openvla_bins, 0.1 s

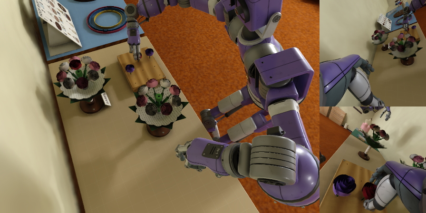R -122 -280 1268, 1 77 64, 6 64 -77, 48, tips 15 14 124, 24 77 125, 6 77 126, -10 40 66. L 103 143 582, 0 56 83, 86 43 -29, 80, tips 15 1 124, 24 -94 125, 6 -94 125, -10 -40 66. Base. Camera 984, 0 -56 -83

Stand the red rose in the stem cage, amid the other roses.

128 128 129 128 128 128 104 128 129 128 128 127 128 128 126 128 128 128 128 128 128 128 128 128 128 212 128 128 128 128 128 128 128 128 128 128 128 128 128 128 128
